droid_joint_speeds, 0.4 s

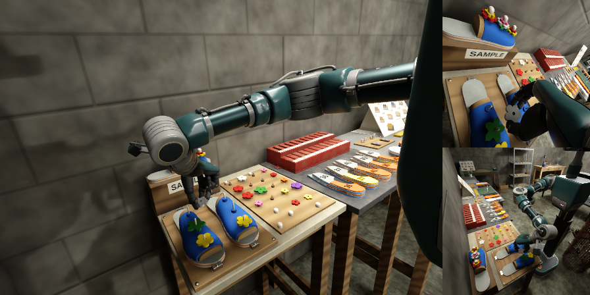R joints 83 -11 -97 78 59 -111 135, 490 169 129, 0 -1 -100, 66 -75 0, 29, tips 15 25 124, 24 68 125, 6 69 125, -10 42 56, -22 41 51. Torso joints 724. Base. Camera 39 289 419, 87 -38 -32, -43 -90 -10

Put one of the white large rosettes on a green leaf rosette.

[-0.10, -0.16, -0.05, -0.16, -0.05, 0.02, 0.04, 0.86, 0.000, 0.000, 0.000, 0.000, 0.000, 0.000, 0.000, 0.000, 0.000, 0.000, 0.000, 0.000, 0.000, 0.000, 0.000, 0.000, 0.000, 0.000, 0.000]
